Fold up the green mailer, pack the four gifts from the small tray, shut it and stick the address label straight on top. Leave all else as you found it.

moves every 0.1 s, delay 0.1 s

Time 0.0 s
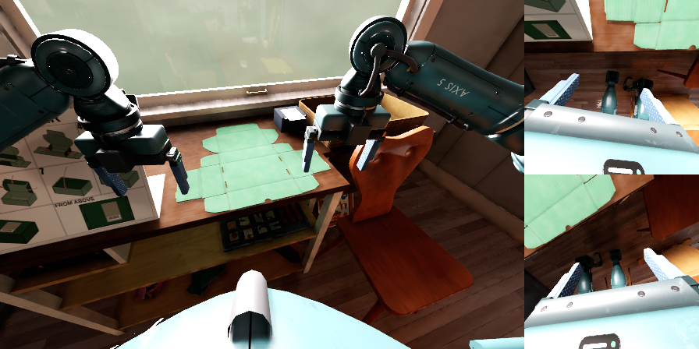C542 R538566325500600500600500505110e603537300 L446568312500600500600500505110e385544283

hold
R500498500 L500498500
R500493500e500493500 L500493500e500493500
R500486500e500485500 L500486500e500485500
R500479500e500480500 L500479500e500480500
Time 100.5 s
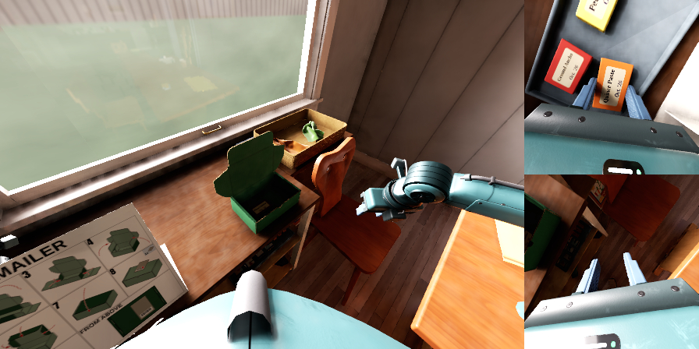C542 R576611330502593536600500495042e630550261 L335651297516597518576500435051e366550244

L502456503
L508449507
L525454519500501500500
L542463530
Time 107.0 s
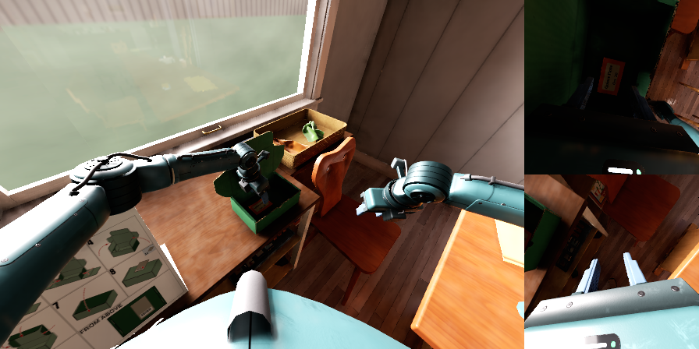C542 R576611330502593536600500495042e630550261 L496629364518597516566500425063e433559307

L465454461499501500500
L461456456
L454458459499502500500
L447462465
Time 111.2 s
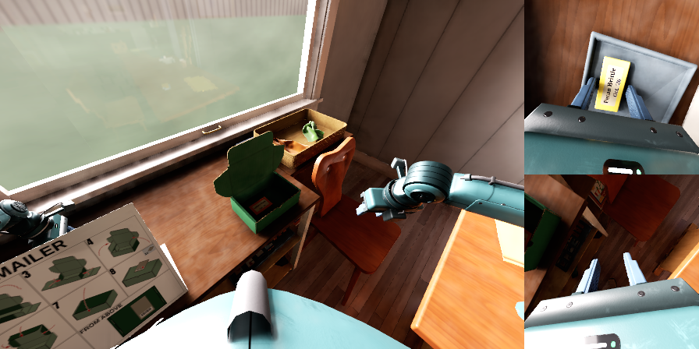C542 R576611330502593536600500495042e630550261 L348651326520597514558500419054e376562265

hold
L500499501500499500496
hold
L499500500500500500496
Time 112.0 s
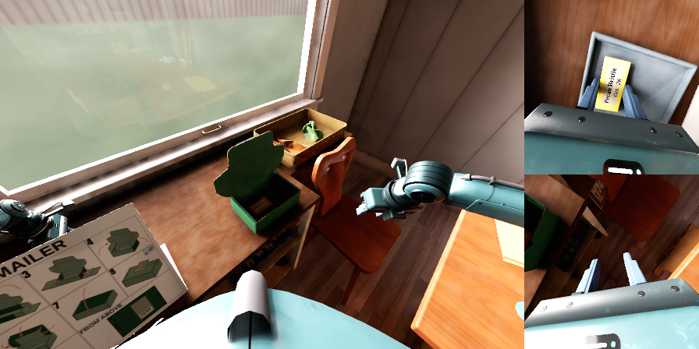C542 R576611330502593536600500495042e630550261 L348651326520597514559500419041e376562265

L500500500500500500505
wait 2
L500485500
L500469500
L503453502
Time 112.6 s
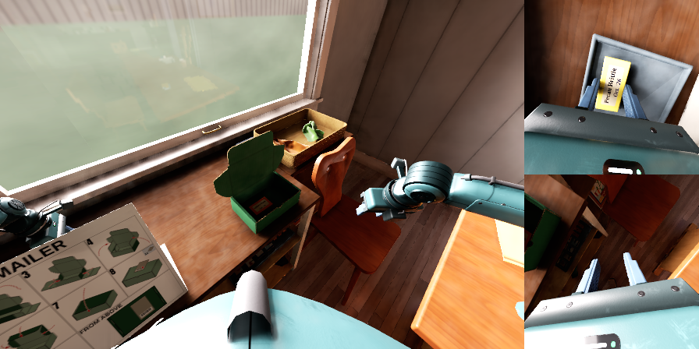C542 R576611330502593536600500495042e630550261 L348647326519597514559500419041e375561264

L511447505
L530449512
L549457518e494480491
L559462522500499499500e498483498
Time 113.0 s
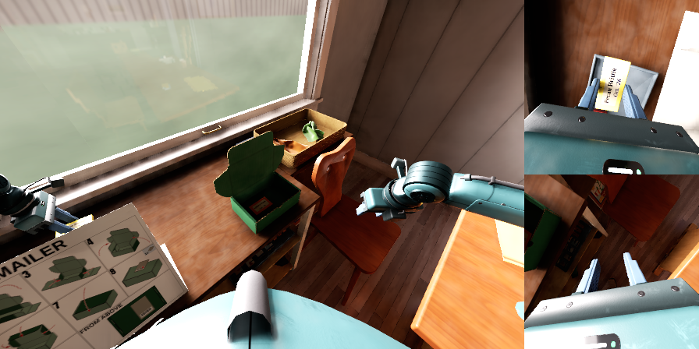C542 R576611330502593536600500495042e630550261 L356626330519597514559500419041e369549256

L561463522
L561465522500499499500
L562466522
L564468520500499500500
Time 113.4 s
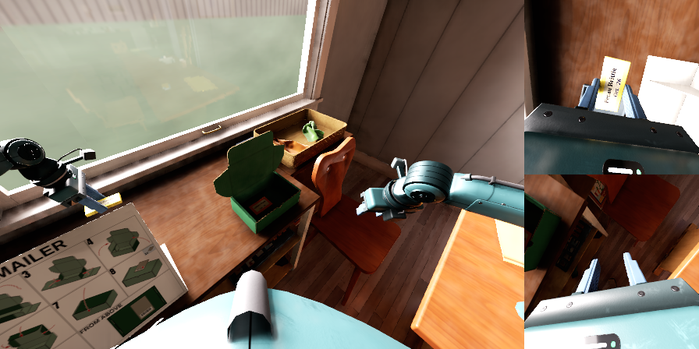C542 R576611330502593536600500495042e630550261 L382611340519597515560500420041e369544257

L566471515e508490523
L569476509500499499500e510490522
L571480504500499499500e512491523
L572486497500499499500
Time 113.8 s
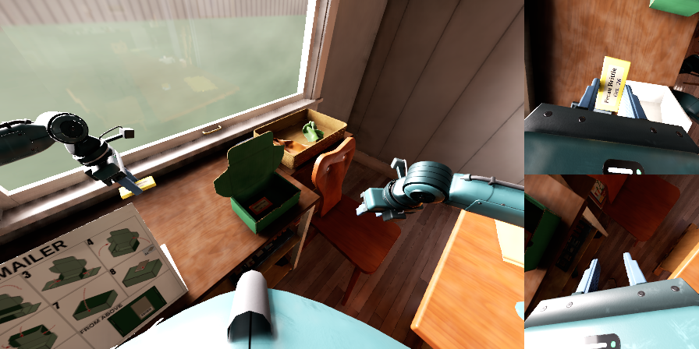C542 R576611330502593536600500495042e630550261 L411600345519597515561500421041e373540266

L573491492
L573496487500499499500
L572500485e522495529
Re500499500 L572506488500499499500
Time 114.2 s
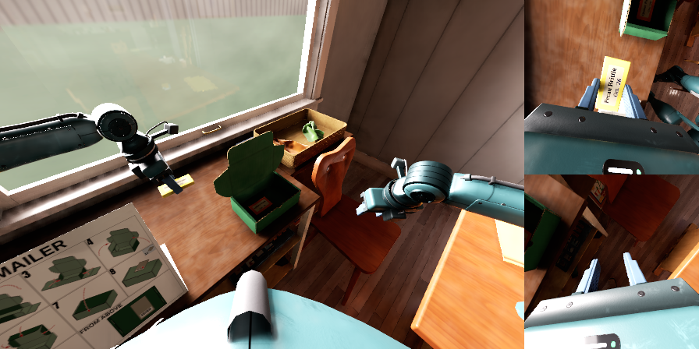C542 R576611330502593536600500495042e630550261 L442596342518597515563500422041e379538277

L571511494
L567520506500499500500
L563529518500498500500
L555535531
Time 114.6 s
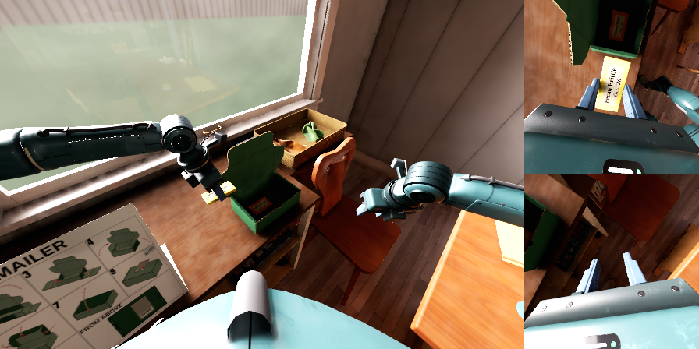C542 R576611330502593536600500495042e630550261 L471603342518597515564501423041e395538293

L547539539500499499500
L539539541
L534537540501499500500
L526530533
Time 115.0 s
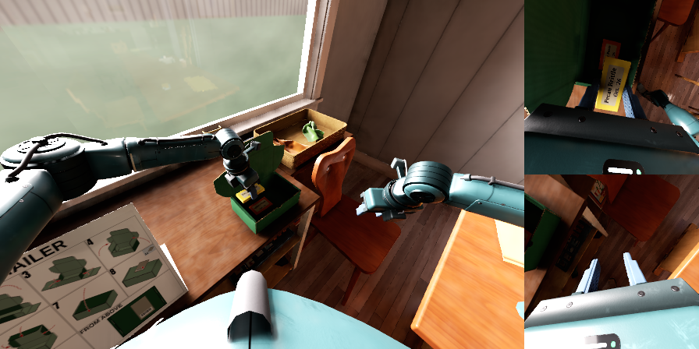C542 R576611330502593536600500495042e630550261 L491619357518597514565499424041e419549305

L518522524
L508511514
hold
L498500502
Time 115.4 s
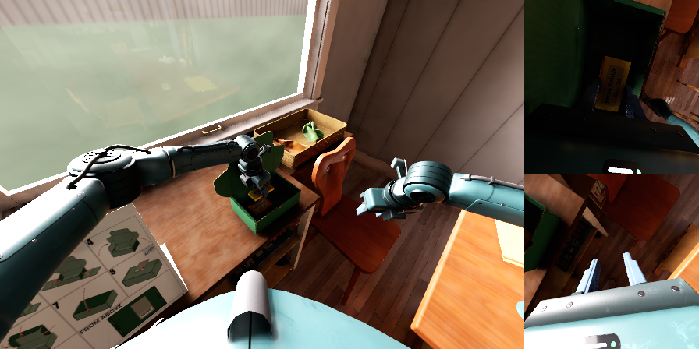C542 R576611330502593536600500495042e630550261 L498627365518597515565500424041e434556307

hold
hold
hold
hold
L500511500
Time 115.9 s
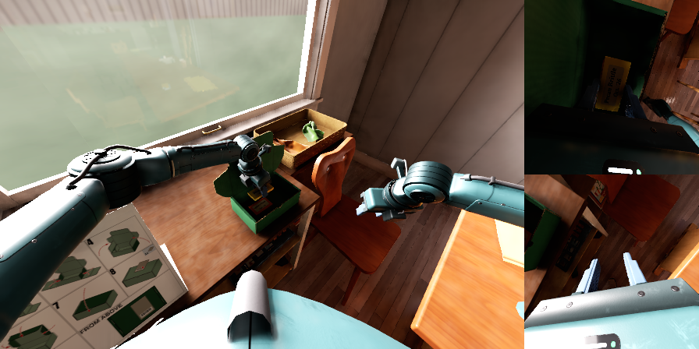C542 R576611330502593536600500495042e630550261 L498627366518597515565500424041e434556308

L500522500
L500531500e508514497
L500533500e509515496
L500529500e508515495
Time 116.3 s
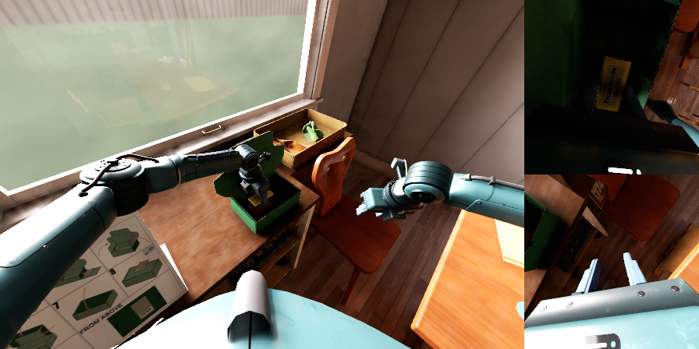C542 R576611330502593536600500495042e630550261 L497637366518597515565500424041e436560307

L500522500e507512496
L500517500
L500514500
L499509500
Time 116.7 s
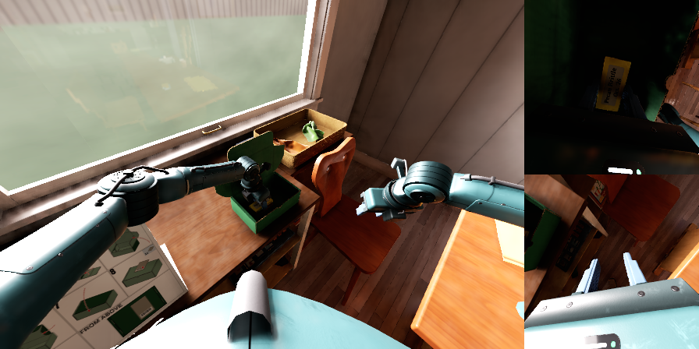C542 R576611330502593536600500495042e630550261 L498646366518597515565500424041e440565305

hold
hold
L500500500
hold
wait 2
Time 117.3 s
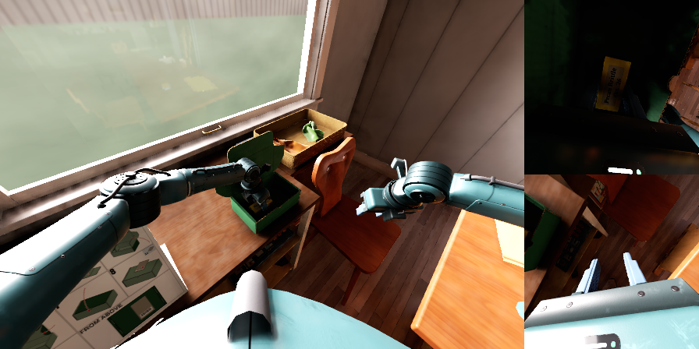C542 R576611330502593536600500495042e630550261 L498647366518597515565500424041e441566305

L500501500500500500512
hold
hold
hold
hold
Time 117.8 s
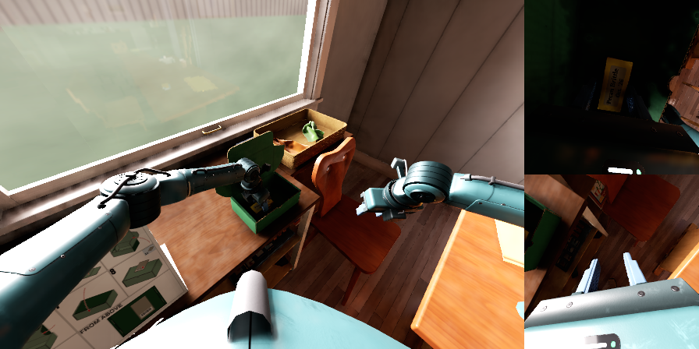C542 R576611330502593536600500495042e630550261 L498647366518597515565500424053e441566305

hold
L500488500
L499473500
L497457499501499500500
L493449493500497500500e473469505
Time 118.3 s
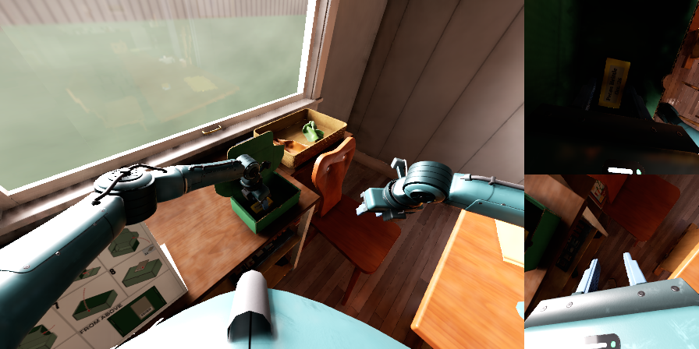C542 R576611330502593536600500495042e630550261 L498643366518597515565500424053e438564306

L483448481500493500500e461466502
L473453469499489500500e449467494
L465457460499486499500e445470488
L462458458499484499500
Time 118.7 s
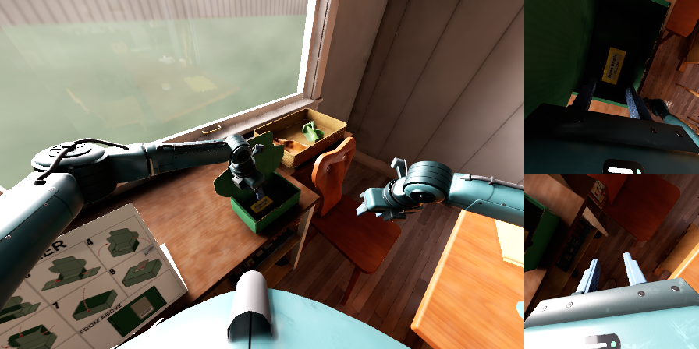C542 R576611330502593536600500495042e630550261 L491620358516597518572501431053e422550306

L456460461499483500500
L449463467499482500500
L440470478499482500500
L434478489499482500500e455487463
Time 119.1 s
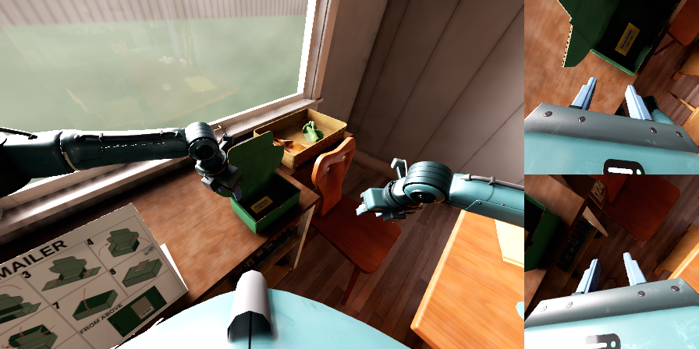C542 R576612330502593536600500495042e630550261 L472603342512597522587501451053e399540296

L431487501499482500500e461492463
L430493509499483500500e467497464
L428498513499484500500e474502468
L428501514499484501530e479504471
